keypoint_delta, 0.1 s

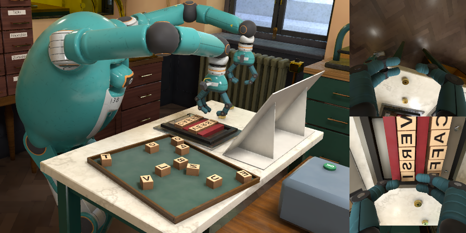R 162 466 1319, 1 100 -1, -79 1 61, 31, tips 0 -25 130, 12 23 131, -12 23 131. L 313 442 1667, 0 100 0, 92 1 -39, 28, tips 0 23 130, 12 -22 131, -12 -22 131. Base. Camera 523, 2 34 94, 100 -6 0

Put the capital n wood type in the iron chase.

R494481473499500510499500493t500500499i500500499m500500499 L500500500496500501504500497t500501500i500500500m500500500 B500500500
